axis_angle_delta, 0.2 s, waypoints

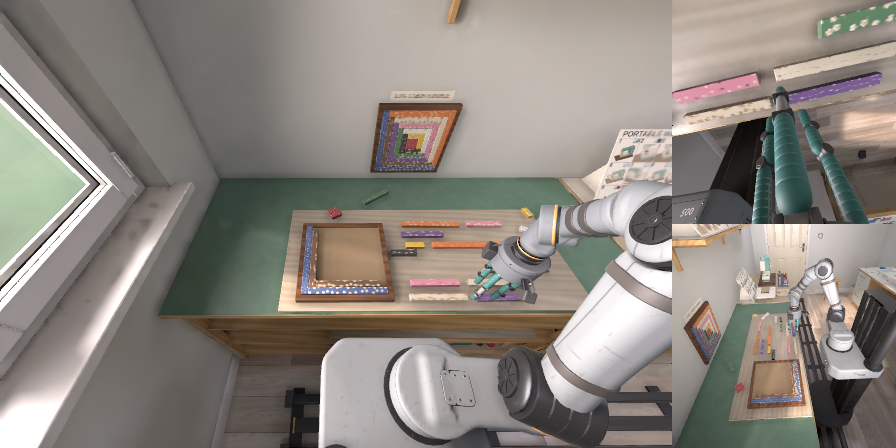R 306 -256 867, -1 2 -100, 51 -86 -2, 48. Base. Head 0 50. Camera 17 169 1519, 64 0 -77, 0 -100 0

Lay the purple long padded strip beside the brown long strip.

position: -0.3 -5.7 -0.5; rotation: -0.85 -0.17 -0.50 1.5
base: 0.0 0.0 0.0
head: -0.3 0.0
